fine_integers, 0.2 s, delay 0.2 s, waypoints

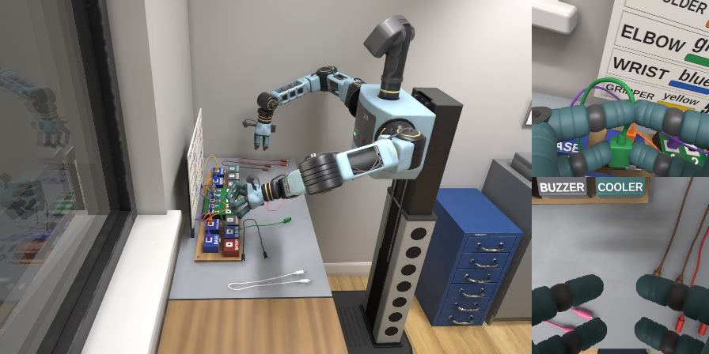R 436 -378 135, 12 0 -99, 0 -100 0, 20, tips 19 -18 109, 19 18 109, -19 18 109, -19 -18 109. L 572 86 157, 95 -5 -30, 3 -97 26, 0, tips 19 13 106, 19 3 106, -19 -12 109, -19 13 109. Base. Camera 524 1173 854, -7 -87 -48, -100 6 4
43584,-37820,13476,-31320,-61,-1838,2026,1856,-1848,10930,1857,1798,10877,-1857,1801,10906,-1857,-1784,10910,57155,8643,15719,23757,2560,17258,0,1854,1319,10608,1857,314,10634,-1857,-1242,10901,-1857,1271,10916,0,0,0

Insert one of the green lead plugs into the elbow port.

43565,-37774,13515,-31316,-60,-1827,2020,1856,-1757,10859,1857,1767,10844,-1857,1789,10896,-1857,-1827,10920,57333,9143,9036,23997,-4,20279,0,1857,472,9900,1857,1622,9202,-1857,838,9101,-1857,-740,9133,-3,-44,-7
